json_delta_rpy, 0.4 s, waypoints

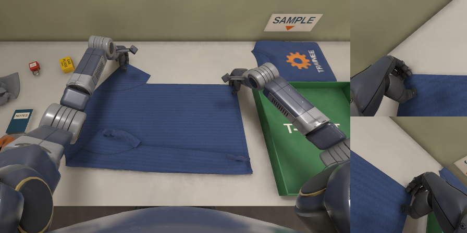R 570 -258 16, 0 0 -100, 100 0 0, 31, tips 15 24 124, 21 70 125, 4 70 125, -12 71 122, -27 73 109. L 707 241 16, 1 0 -100, -100 -1 -1, 32, tips 15 -23 124, 21 -70 125, 4 -70 125, -12 -71 122, -28 -73 109. Base. Head 0 62. Camera 96 0 638, 47 0 -88, 0 -100 0

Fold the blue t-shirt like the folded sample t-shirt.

{"right": {"position": {"x": -2.0, "y": 0.0, "z": -4.0}, "rotation": {"roll": -0.1, "pitch": -0.1, "yaw": -0.1}, "grip": 0.07, "thumb": {"thumb_x": 2.0, "thumb_y": 21.9, "thumb_z": -6.0}, "index": {"index_x": 0.0, "index_y": -10.6, "index_z": -2.0}, "middle": {"middle_x": 0.0, "middle_y": -5.5, "middle_z": -1.1}, "ring": {"ring_x": 0.0, "ring_y": -5.0, "ring_z": 0.0}, "little": {"little_x": 0.0, "little_y": -5.0, "little_z": 0.0}}, "left": {"position": {"x": -2.0, "y": 0.0, "z": -4.0}, "rotation": {"roll": 0.1, "pitch": 0.4, "yaw": -0.5}, "grip": 0.01, "thumb": {"thumb_x": 2.9, "thumb_y": -27.4, "thumb_z": -8.0}, "index": {"index_x": -0.1, "index_y": 13.2, "index_z": -3.1}, "middle": {"middle_x": 0.0, "middle_y": 7.3, "middle_z": -2.1}, "ring": {"ring_x": 0.0, "ring_y": 6.0, "ring_z": 0.0}, "little": {"little_x": 0.0, "little_y": 6.0, "little_z": 0.0}}, "base": {"forward": 0.6, "left": 0.0, "turn_left": 0.0}}
